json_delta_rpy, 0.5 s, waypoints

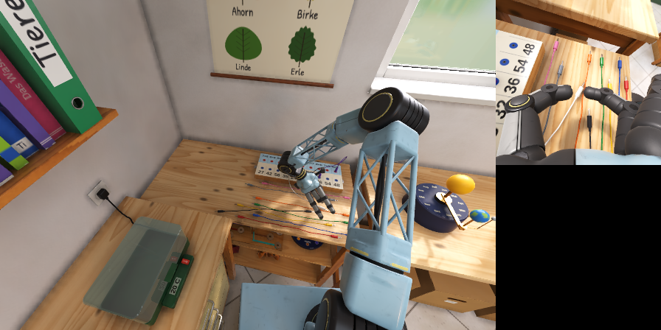R 642 -143 89, -15 -72 -68, -99 5 15, 17, tips 0 -22 158, 30 125 157, 0 19 160, -30 125 157. Base. Camera 21 207 933, 70 4 -72, 5 -100 0

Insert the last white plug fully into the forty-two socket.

{"arm": {"position": {"x": -3.5, "y": -1.4, "z": -34.3}, "rotation": {"roll": 1.5, "pitch": 0.6, "yaw": -5.0}, "grip": 0.12, "thumb": {"thumb_x": 0.0, "thumb_y": -0.7, "thumb_z": 0.6}, "index": {"index_x": 0.0, "index_y": 0.4, "index_z": 0.2}, "middle": {"middle_x": 0.0, "middle_y": -0.1, "middle_z": -0.1}, "ring": {"ring_x": 0.0, "ring_y": -0.2, "ring_z": 0.3}}}
